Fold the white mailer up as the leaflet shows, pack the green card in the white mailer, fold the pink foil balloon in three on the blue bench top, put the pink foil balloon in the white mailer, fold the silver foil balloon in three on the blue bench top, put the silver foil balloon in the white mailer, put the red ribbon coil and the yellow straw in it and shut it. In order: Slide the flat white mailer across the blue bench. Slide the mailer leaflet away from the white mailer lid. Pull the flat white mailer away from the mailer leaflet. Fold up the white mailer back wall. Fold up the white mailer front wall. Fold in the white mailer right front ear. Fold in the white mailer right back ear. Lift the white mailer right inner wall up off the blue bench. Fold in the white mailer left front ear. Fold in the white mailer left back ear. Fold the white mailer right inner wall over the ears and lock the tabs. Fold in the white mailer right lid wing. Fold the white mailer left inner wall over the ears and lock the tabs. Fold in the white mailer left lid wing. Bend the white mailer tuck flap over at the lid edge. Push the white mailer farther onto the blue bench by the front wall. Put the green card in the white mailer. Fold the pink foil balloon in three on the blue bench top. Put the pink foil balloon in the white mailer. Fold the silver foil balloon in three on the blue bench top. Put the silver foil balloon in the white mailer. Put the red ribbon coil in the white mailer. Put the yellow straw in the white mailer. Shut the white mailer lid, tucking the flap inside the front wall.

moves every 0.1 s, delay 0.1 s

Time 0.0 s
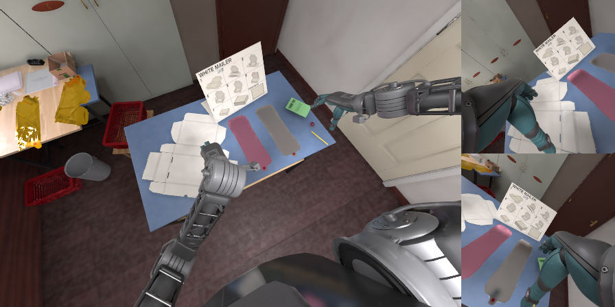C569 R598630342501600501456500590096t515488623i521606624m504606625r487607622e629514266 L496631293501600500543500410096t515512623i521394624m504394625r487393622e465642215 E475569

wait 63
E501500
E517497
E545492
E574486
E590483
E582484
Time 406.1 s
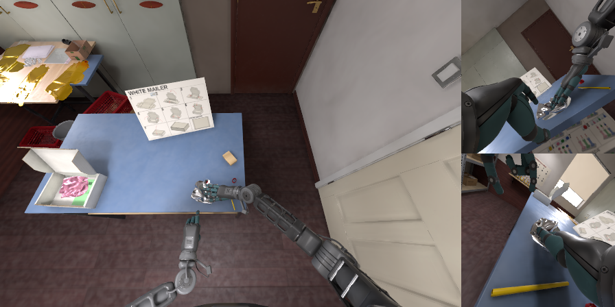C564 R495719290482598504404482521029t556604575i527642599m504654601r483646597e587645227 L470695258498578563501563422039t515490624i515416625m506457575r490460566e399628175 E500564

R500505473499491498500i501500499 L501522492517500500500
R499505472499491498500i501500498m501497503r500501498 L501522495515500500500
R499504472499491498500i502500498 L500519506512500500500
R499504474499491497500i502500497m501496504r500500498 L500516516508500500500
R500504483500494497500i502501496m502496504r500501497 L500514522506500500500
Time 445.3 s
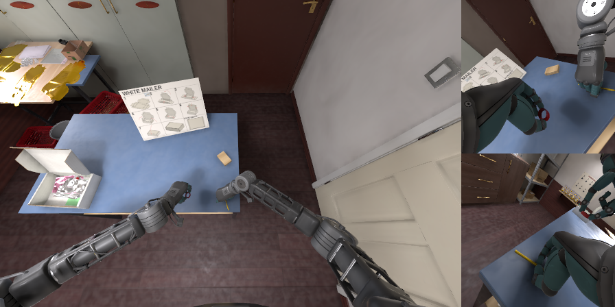C564 R499713286500600500405500469000t518538605i519554607m506544565r490542558e586639243 L455681285501600505475505403017t515472624i524436626m506443625r490457557e376612207 E500564

R501497499
R501492499
R500487500
R499482501
R500472501500501500500
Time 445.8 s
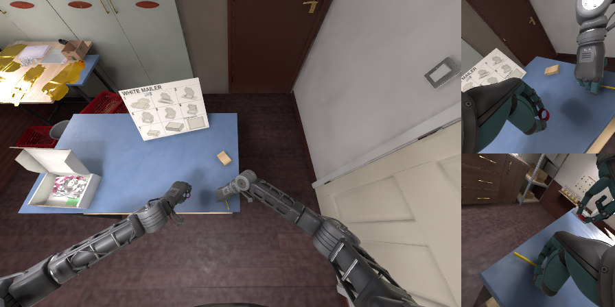C564 R500709286500600500405500469000t517538606i519553607m506544565r490542558e588638243 L455681285501600505475505403017t515472624i524436626m506443625r490457557e376612207 E500564

R502465501500503500500
R504470501500508500500
R505479502499513500500
R505485501499516500500
R505487502500517500500
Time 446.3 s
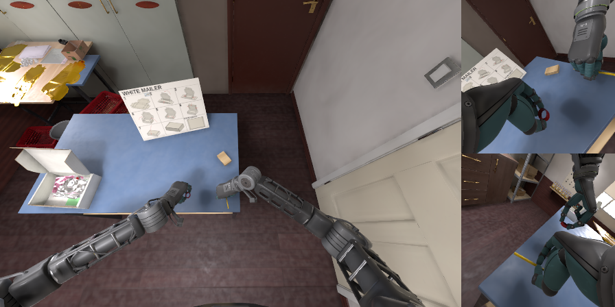C564 R501695287500600500402500483000t517538606i519554607m506544565r490542558e594637242 L455681285501600505475505403017t515472624i524436626m506443625r490457557e376612207 E500564

R506487503500517500500
R506487503500517500500
R506487503500517501500
R506487502500517500500
R506487502500517500500
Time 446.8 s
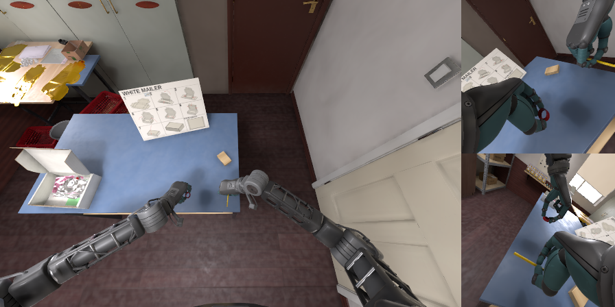C564 R504688288500600500401500514000t517538606i519554607m506544565r490542558e600637236 L455681285501600505475505403017t515472624i524436626m506443625r490457557e376612207 E500564

R505487502500516500500
R503492501500510500500
hold
R500500501
R500500501500500500500
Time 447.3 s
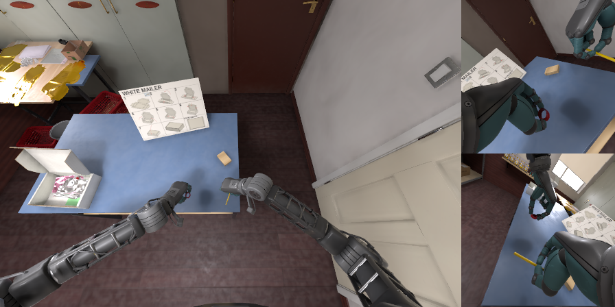C564 R506683289500600500405500532000t517538606i519554607m506544565r490542558e602638231 L455681285501600505475505403017t515472624i524436626m506443625r490457557e376612207 E500564

hold
B500504500
B500509500
B499516500
B499522500
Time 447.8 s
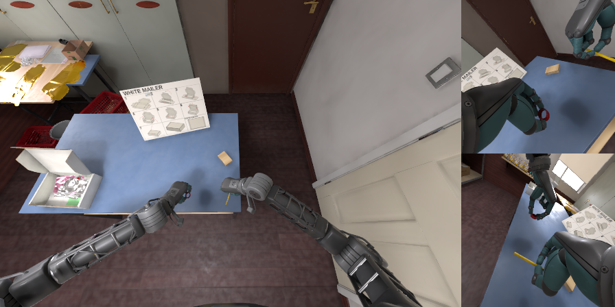C564 R506683289500600500405500532000t517538606i519554607m506544565r490542558e602638231 L455681285501600505475505403017t515472624i524436626m506443625r490457557e377612207 E500564

B500528500
B500534500
B500540500
B500546500
B500551500
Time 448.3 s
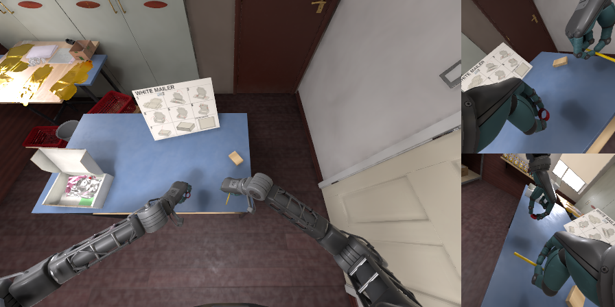C564 R506683289500600500405500532000t517538606i519554607m506544565r490542558e604638231 L455681285501600505475505403017t515472624i524436626m506443625r490457557e378612208 E500564

B500555500
B500559500
B499562500
B499566500
B500569500
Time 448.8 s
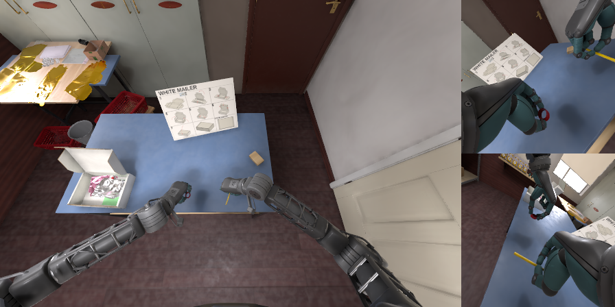C564 R506683289500600500405500532000t517538606i519554607m506544565r490542558e605638231 L455681285501600505475505403017t515472624i524436626m506443625r490457557e379612208 E500564

B500571499
B500572499
B500573500
B499574500
B499574500
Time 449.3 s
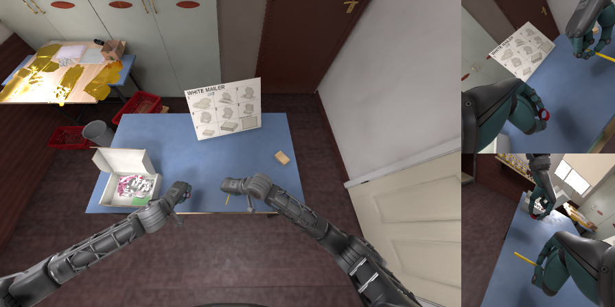C564 R506683289500600500405500532000t517538606i519554607m506544565r490542558e606638231 L455681285501600505475505403017t515472624i524436626m506443625r490457557e380612208 E500564

B500574500
B500572500
B499570500
B499568500
Rt501504499i500497499m500501500r500501499 B500565500
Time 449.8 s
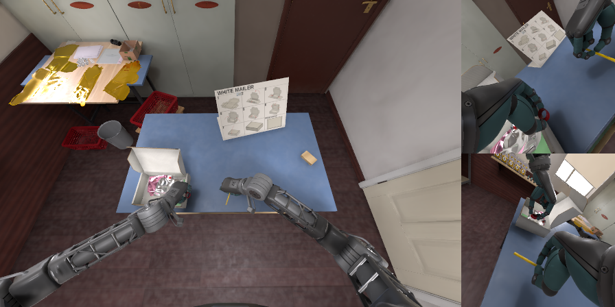C564 R506683289500600500405500532000t517538606i519554607m506544565r490542558e605638231 L455681285501600505475505403017t515472624i524436626m506443625r490457557e380612208 E500564

B500562500
B500558500
B500554500
B499549500
B499543500
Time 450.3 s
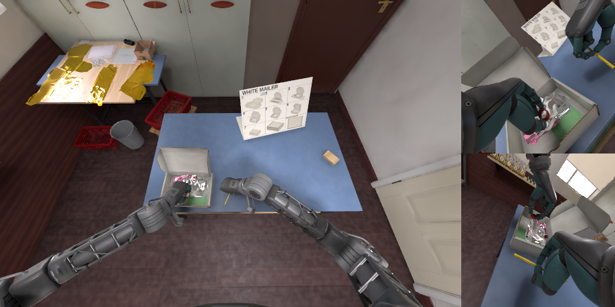C564 R506683289500600500405500532000t518538606i519554608m506545565r490543557e604638231 L455681285501600505475505403017t515472624i524436626m506443625r490457557e379612208 E500564

L501500499 B500538500
B500532499
B500526499
B500520500
B500514501
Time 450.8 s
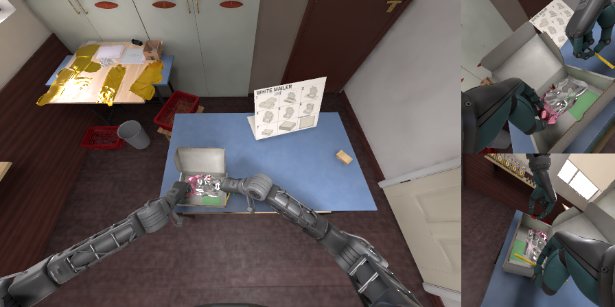C564 R506683289500600500405500532000t518538606i519554608m506545565r490543557e603638231 L455681285501600505475505403017t515472624i524436626m506443625r490457557e377612208 E500564

B500507500
hold
hold
hold
hold
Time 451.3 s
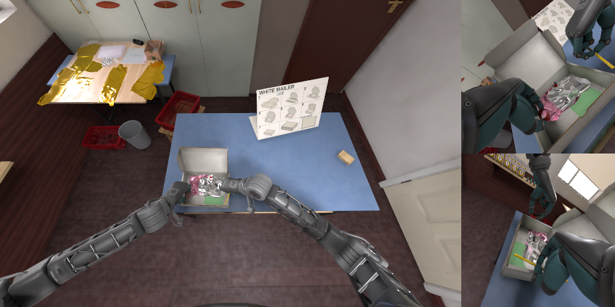C564 R506683289500600500405500532000t518538606i519554608m506545565r490543557e602638231 L455681285501600505475505403017t515472624i524436626m506443625r490457557e376612207 E500564

hold
hold
L501501500500507500500
L502503501499515501500
L501504502499519501500
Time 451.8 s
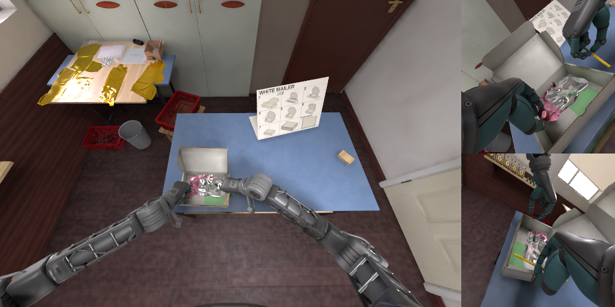C564 R506683289500600500405500532000t518538606i519554608m506545565r490543557e602638231 L456681285501600505469505405017t515472624i524436626m506443625r490457557e375611208 E500564

L502503501499519500500
L502503500499518500500
L502503501500518500500
L501504502500518501500
L502504501499518501500
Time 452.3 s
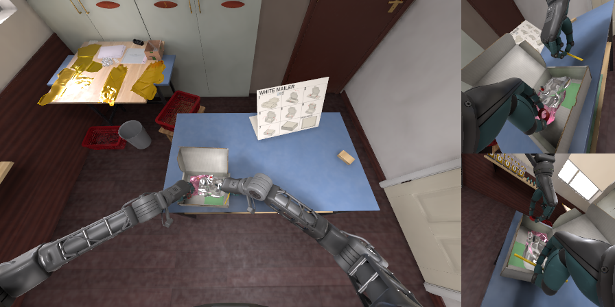C564 R506683289500600500405500532000t518538606i519554608m506545565r490543557e602638231 L457683286501600504438504421017t515472624i524436626m506443625r490457557e372605213 E500564

L502503501499518500500
L502503501499518500500
L501504501499518501500
L502504501499518501500
L502503501499518500500
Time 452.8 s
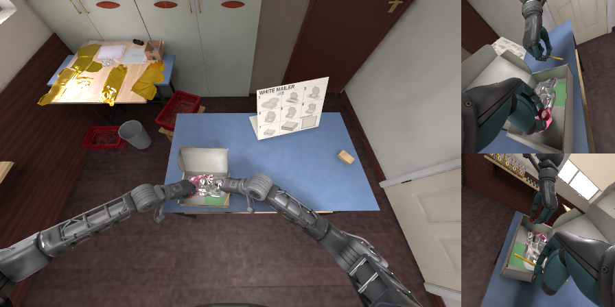C564 R506683289500600500405500532000t518538606i519554608m506545565r490543557e602638231 L457685286501600502416501446017t515472624i524436626m506443625r490457557e372602220 E500564

L502503501499518500500
L503503501500518501500
L503504501500518501500
L502504501499518500500
L502506501499517500500
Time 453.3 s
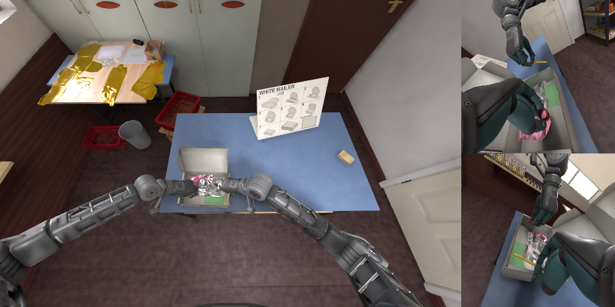C564 R506683289500600500405500532000t518538606i519554608m506545565r490543557e602638231 L459687287500600501403500476017t515472624i524436626m506443625r490457557e374603226 E500564

L502515500499513501500
L503525499500508501500
L503532498500503500500
L502534498e511514504
L501529499t501491498i499506499m500502499e509511504
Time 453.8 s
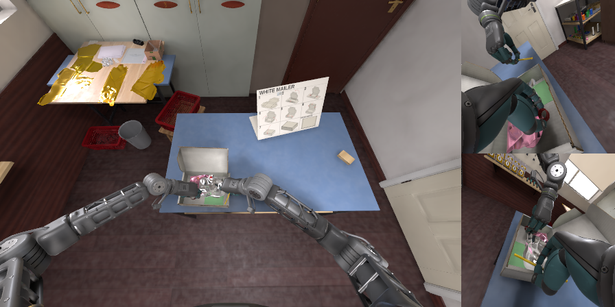C564 R506683289500600500405500532000t518538606i519554608m506545565r490543557e602638231 L460699286500600500400500493017t515472624i524436626m506443625r490457557e379609230 E500564

R499500501500501500500 L500522501
R494501502501508501500 L500512500t500495499i499503499m500498500r500501502
R489502503501515501500 Lt500501499i499498499m500491500r500502506
R486503502501519501500 Lt500505500i499495499m500487501r500502508
R485503504501519501500 L499500500t500506500i500495499m500487500r500502507
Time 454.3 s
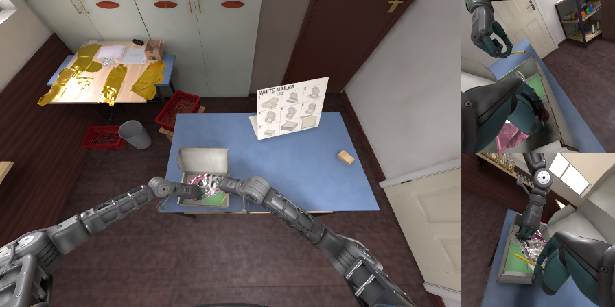C564 R503684290499600501411499546000t518538606i519554608m506545565r490543557e599640229 L460706286500600500400500493021t515472624i524434626m506439625r490459561e382613232 E500564

R486504504502519501500t500502498i501496497 Lt501505501i500495500
R486504504502519501500 Li500498500m500497500
R486503503502519501500 Lt500501500
R486502504502519501500 L500498500
R486503504502519501500e472507487 L500488500
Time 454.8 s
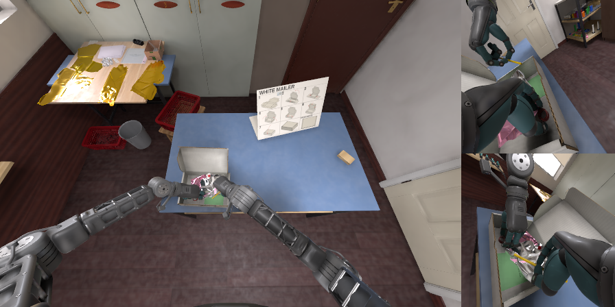C564 R495686292498600504433495574000t518538606i519553607m506545565r490543557e586647220 L460706286500600500400500492034t515478625i524429625m506429625r490460566e382613232 E500564

R485504503501519501500e477504495 L500477500
R485503503502519501500e480502500 L500467499
R486503504502519501500e481501504 L499461498
R486503504502519501500e477501501 L493461497
R485503504502519501500 L485465498500498500500
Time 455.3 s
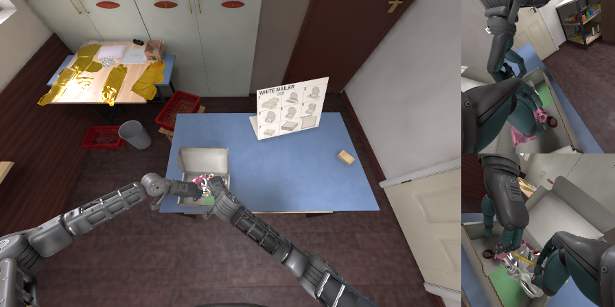C564 R487688294498600508462492592000t518538606i519553607m506545565r490543557e574649217 L460691285500600500400500492034t515478624i524429625m506429625r490460566e378607230 E500564

R485503503501519501500 L472475499500496500500
R486503503501518501500e473499500 L461486500500495500500
R491501502501511500500e486499504 L454493501499494500500
L452494503500494500500
L452495502500494500500
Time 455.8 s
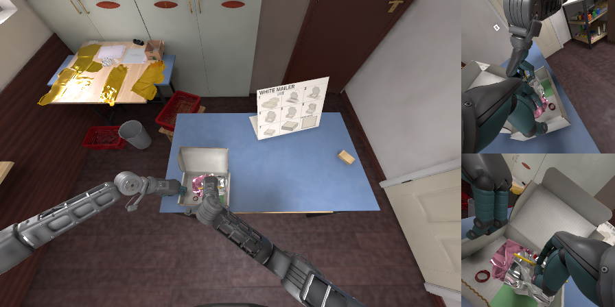C564 R481689295499599510489489599000t518538606i519553607m506545565r490543557e561649216 L441681285500600500401500484034t515478624i524429625m506429625r490460566e369593222 E500564

L455495501500494500500
L471497501500496500500
L490499501
hold
hold
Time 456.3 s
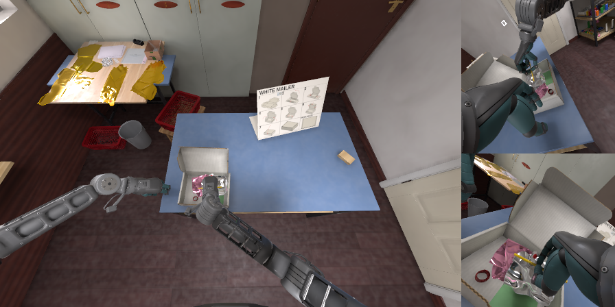C564 R481689295499599510489490599000t518538606i519553607m506545565r490543557e561649216 L426679286500600500403500477034t515478624i524429625m506429625r490460566e366585216 E500564

hold
hold
R500508503501498508500
R501516507501496515500
R503519508502495517500
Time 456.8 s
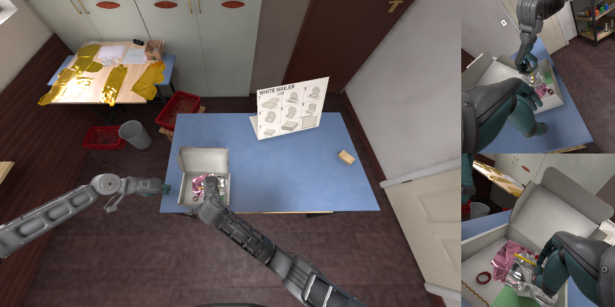C564 R481691296492599511488488599000t518538606i519553607m506545565r490543557e562649216 L426680286500600500403500477034t515478624i524429625m506429625r490460566e366585216 E500564

R501517507502494517500
R500517505501495515500
R501518504501497511500
R500518503501498506500
R500517501
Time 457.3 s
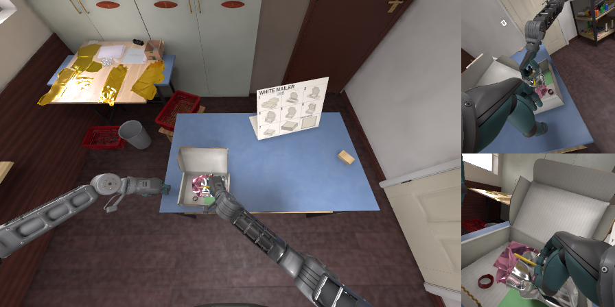C564 R480700299466594511484483597000t518538606i519553607m506545565r490543557e572649214 L426680286500600500403500477034t515478624i524429625m506429625r490460566e366585216 E500564

R500510500
hold
hold
hold
R499500500
